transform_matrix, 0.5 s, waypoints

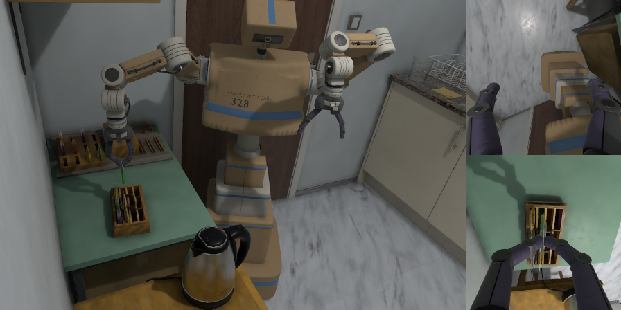R 406 -464 182, -1 3 -100, -33 94 3, 0, tips 0 -7 145, 0 6 146. L 352 209 339, 0 0 -100, 0 -100 0, 126, tips 0 75 146, 0 -74 147. Base. Camera 1469 -153 937, -84 5 -54, 0 99 10
right matrix: -0.945 -0.327 -0.008 0.406 -0.327 0.944 0.034 -0.464 -0.003 0.035 -0.999 0.182; gripper: 0.000; thumb: 0.000 -0.007 0.145; index: 0.000 0.006 0.146
left matrix: 1.000 0.000 -0.002 0.352 0.000 -1.000 0.001 0.209 -0.002 -0.001 -1.000 0.339; gripper: 0.126; thumb: 0.000 0.075 0.146; index: 0.000 -0.074 0.147
base: 0.000 0.000 0.000

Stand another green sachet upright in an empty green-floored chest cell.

right matrix: -0.945 -0.327 -0.008 0.408 -0.327 0.945 0.017 -0.467 0.002 0.019 -1.000 0.141; thumb: 0.000 0.013 0.133; index: 0.000 -0.024 0.125
left matrix: 1.000 0.000 -0.003 0.352 0.000 -1.000 0.000 0.209 -0.003 0.000 -1.000 0.339
